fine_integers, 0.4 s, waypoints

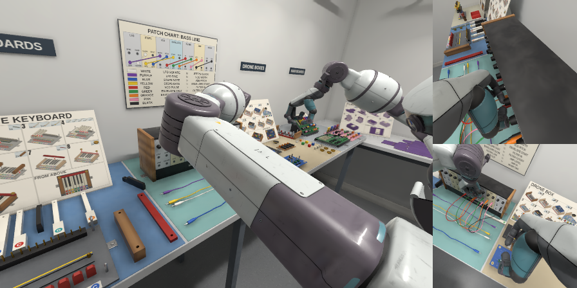R 625 -400 236, -22 16 -96, 98 7 -21, 8, tips 24 38 133, 26 78 135, 9 54 92. L 876 -122 102, 30 -32 -90, 2 -94 34, 0, tips 21 -43 132, 27 -72 136, 9 -56 79. Base. Camera 226 441 450, 70 -62 -36, -64 -76 7
62485,-40039,23636,-19795,-20790,562,766,2373,3814,13291,2619,7809,13507,886,5432,9226,87588,-12195,10158,27679,1017,4170,33,2098,-4303,13228,2719,-7184,13591,889,-5569,7875,0,0,0

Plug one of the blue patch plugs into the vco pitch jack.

62460,-39948,23662,-19904,-20769,514,741,2380,3820,13291,2597,7787,13494,886,5436,9241,80572,-11544,14624,27646,925,4214,883,2422,-3784,13320,2619,-7884,13591,889,-5460,9128,43,6,5
